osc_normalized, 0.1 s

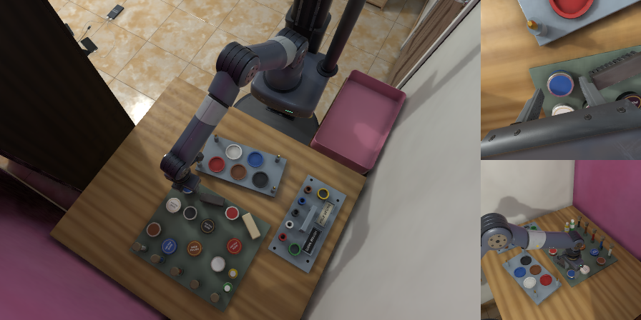R 643 -124 49, 0 0 -100, -1 100 0, 66. Base. Camera 824 168 1116, -31 -14 -94, -44 90 1

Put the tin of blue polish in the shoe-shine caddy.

[0.005, -0.002, -0.038, 0.000, 0.000, 0.000, -0.20, 0.000, 0.000, 0.000]
